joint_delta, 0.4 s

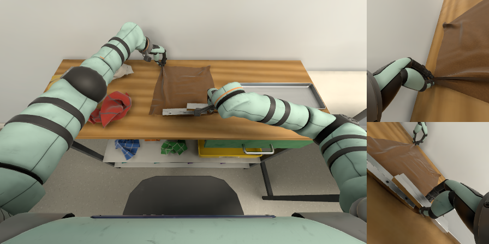R joints 51 43 -55 128 64 -119 115, 437 -102 898, 3 0 -100, 100 2 3, 21, tips 10 22 104, 13 56 105, 3 56 104. L joints 78 18 -40 22 95 -61 -25, 704 105 871, 2 -2 -100, -70 72 -3, 0, tips 12 -36 103, 18 -47 105, 3 -46 104. Torso joints 248. Base. Head 0 55. Camera 127 -1 1355, 47 0 -88, 0 -100 0

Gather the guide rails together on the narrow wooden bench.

R516454485478503468526485t504532486i503477490m501491496 L499501500503500500502500t501490496i499507497m500501499 B500500500 E499500
